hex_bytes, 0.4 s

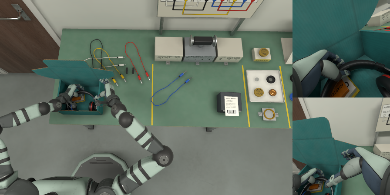R -247 1014 330, -79 58 20, 26 1 97, 81, tips 12 -11 103, 18 89 104, 3 89 105, -11 90 102. L -387 1202 378, 46 87 14, -2 17 -99, 14, tips 13 -21 105, 17 -48 105, 3 -48 105, -10 -46 103. Base. Camera 1260, 0 96 27, 100 0 0

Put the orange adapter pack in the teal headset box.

800800800800800800000800800800800800800800800800800800800800800800800800800C7F7F982F7F98037C08037FF7C68017FF7C2801800800800
